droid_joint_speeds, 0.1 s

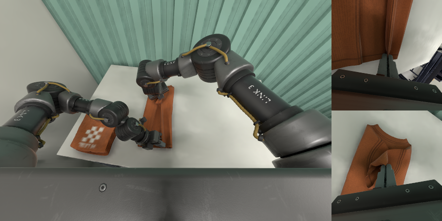R joints 89 -16 -119 70 -71 -22 -28, 595 30 49, 50 -15 -85, 35 -86 36, 2. L joints 67 29 -106 131 -40 -30 -15, 292 18 25, -5 -60 -80, -6 -80 60, 3. Torso joints 739. Base. Head 0 58. Camera 119 1 621, 53 0 -85, 0 -100 0

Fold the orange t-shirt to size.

[-0.03, -0.11, -0.09, -0.12, 0.02, -0.05, -0.08, 0.96, -0.01, 0.08, 0.00, 0.02, 0.02, 0.03, -0.07, 0.96, 0.000, 0.000, 0.000, 0.00, 0.00, 0.00]
